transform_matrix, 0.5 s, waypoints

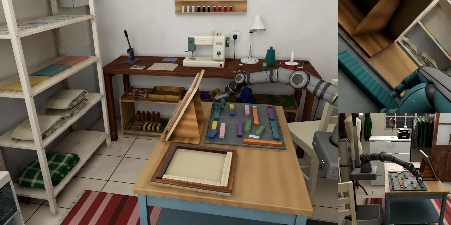R 623 -307 20, 8 0 -100, 100 0 8, 10, tips 13 23 104, 13 54 105, 6 36 62. Base. Camera 539 1278 702, 21 -89 -40, -98 -21 -3
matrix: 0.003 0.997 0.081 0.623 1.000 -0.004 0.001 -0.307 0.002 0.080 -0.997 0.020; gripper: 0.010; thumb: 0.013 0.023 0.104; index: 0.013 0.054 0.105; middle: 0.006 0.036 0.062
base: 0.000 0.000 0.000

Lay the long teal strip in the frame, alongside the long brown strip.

matrix: 0.003 0.996 0.088 0.622 1.000 -0.003 -0.005 -0.302 -0.005 0.088 -0.996 0.046; gripper: 0.000; thumb: 0.014 0.035 0.101; index: 0.015 0.041 0.101; middle: 0.006 0.036 0.056
